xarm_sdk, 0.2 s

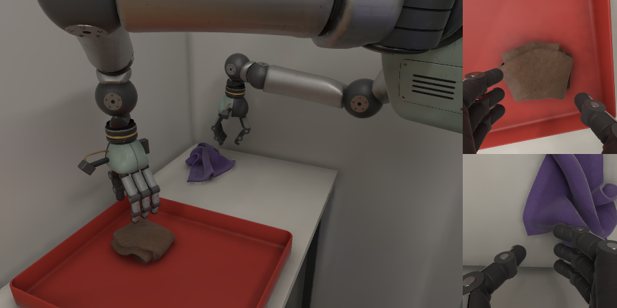R 673 -45 893, 12 2 -99, 81 57 11, 30, tips 0 -25 145, 23 23 147, 0 23 146, -23 23 147. L 505 394 922, -2 0 -100, 100 4 -2, 79, tips 0 49 145, 23 -48 147, 0 -47 147, -23 -48 147. Base. Camera -138 696 1357, 67 -61 -43, -68 -74 0
right.set_servo_cartesian([673.5, -45.1, 892.7, 173.7, 3.2, 124.9])
right.set_gripper_position(205)
right.move_thumb(0.0, -24.8, 145.4)
right.move_index(23.0, 23.2, 146.7)
right.move_middle(0.0, 23.3, 146.4)
right.move_ring(-23.0, 22.7, 146.5)
left.set_servo_cartesian([505.1, 394.1, 921.7, -179.1, 0.0, 92.1])
left.set_gripper_position(530)
left.move_thumb(0.0, 48.9, 145.3)
left.move_index(23.0, -48.0, 146.8)
left.move_middle(0.0, -47.4, 146.6)
left.move_ring(-23.0, -48.0, 146.8)
base.move(0.0, 0.0, 0.0)

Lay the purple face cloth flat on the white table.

right.set_servo_cartesian([673.5, -45.1, 892.6, 173.7, 3.2, 124.9])
right.set_gripper_position(203)
right.move_thumb(0.0, -24.7, 145.4)
right.move_index(23.0, 23.1, 147.0)
right.move_middle(0.0, 23.4, 146.4)
right.move_ring(-23.0, 22.4, 146.6)
left.set_servo_cartesian([509.2, 387.4, 921.5, -179.1, 0.0, 92.0])
left.set_gripper_position(490)
left.move_thumb(0.0, 44.9, 145.3)
left.move_index(23.0, -45.0, 146.8)
left.move_middle(0.0, -43.4, 146.6)
left.move_ring(-23.0, -45.0, 146.8)
